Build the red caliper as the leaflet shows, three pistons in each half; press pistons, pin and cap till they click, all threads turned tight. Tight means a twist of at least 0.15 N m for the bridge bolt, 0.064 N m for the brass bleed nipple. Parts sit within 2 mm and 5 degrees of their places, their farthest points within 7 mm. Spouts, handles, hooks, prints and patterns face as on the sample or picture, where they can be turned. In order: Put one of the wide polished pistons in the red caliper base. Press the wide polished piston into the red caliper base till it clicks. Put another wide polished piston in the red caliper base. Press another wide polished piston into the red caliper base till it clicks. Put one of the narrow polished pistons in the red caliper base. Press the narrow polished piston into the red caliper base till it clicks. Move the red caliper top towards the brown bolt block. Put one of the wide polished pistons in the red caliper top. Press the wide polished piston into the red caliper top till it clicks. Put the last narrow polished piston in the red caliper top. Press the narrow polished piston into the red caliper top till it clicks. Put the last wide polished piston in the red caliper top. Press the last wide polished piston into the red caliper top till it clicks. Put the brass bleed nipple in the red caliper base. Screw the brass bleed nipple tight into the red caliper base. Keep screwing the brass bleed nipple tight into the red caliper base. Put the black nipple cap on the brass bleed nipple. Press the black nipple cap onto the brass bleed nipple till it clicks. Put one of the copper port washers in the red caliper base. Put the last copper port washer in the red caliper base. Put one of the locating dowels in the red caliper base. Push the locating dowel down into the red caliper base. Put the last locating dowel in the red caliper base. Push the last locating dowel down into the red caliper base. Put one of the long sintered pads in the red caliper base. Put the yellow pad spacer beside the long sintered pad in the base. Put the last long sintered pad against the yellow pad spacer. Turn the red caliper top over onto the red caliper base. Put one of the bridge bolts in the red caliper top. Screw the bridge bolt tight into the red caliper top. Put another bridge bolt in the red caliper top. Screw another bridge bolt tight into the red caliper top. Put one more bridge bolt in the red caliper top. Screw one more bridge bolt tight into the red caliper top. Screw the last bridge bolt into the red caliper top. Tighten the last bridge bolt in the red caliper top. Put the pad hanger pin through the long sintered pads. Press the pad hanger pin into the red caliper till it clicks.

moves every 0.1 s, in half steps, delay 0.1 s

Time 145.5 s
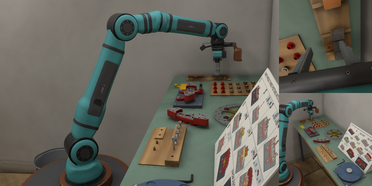C519 R604620647499600499528501596063

R510498510
hold
hold
hold
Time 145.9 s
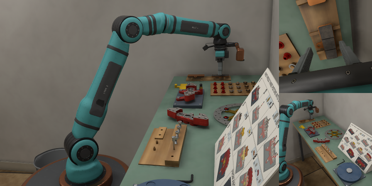C519 R606620650500600500529500596063

R499508499
R499520499
R499528499
R497528500
R497516500
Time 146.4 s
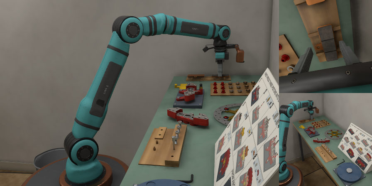C519 R606624650500600500529500596063

R497506500500498500460
R499500499500498500460
R499498499500500500460
hold
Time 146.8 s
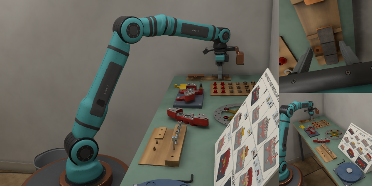C519 R606626650500600500529500596063

hold
R497496497501500499460
R497494497501500499490
R497480497500500500490
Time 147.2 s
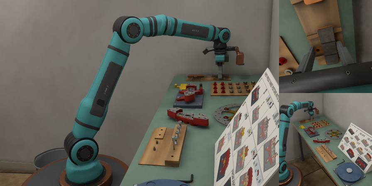C519 R606626650500600500529500596051

R494464494500496500490
R478450471500482500500
R459446442500464500500
R438452412501448499500
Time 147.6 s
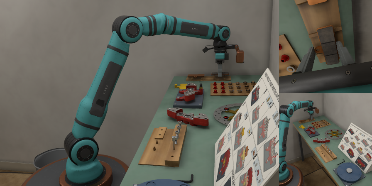C519 R605621648500600500524500597051

R427464398500436500500
R420474391500432500500
R419478389500430500500
R419480389500430500500
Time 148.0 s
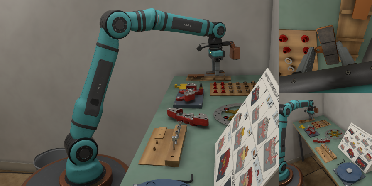C519 R593616631500600500487500599051

R419478389500430500500
R419478389500430500500
R419478389500430500500
R419478389500430500500
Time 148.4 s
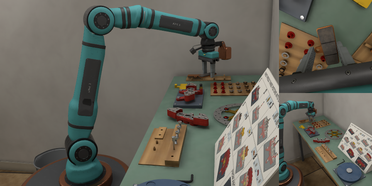C519 R579613612500600501448500585051

R420478388499430501500
R419478386499430501500
R420480388499430501500
R422488392500432500500
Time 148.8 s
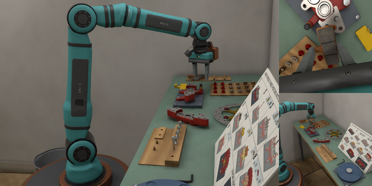C519 R566610593500600500418500557051

R429498402500438500500
R449516430500456500500
R471528461
R490524487
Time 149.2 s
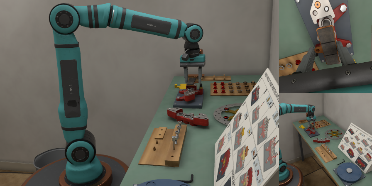C519 R555610578500600501404500527051

R497514497
hold
hold
hold
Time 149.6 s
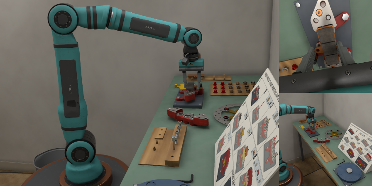C519 R554613578500600500403500526051

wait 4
R499502501
R499510501497498500500
R499516501
R497518500
R497516500500500500500
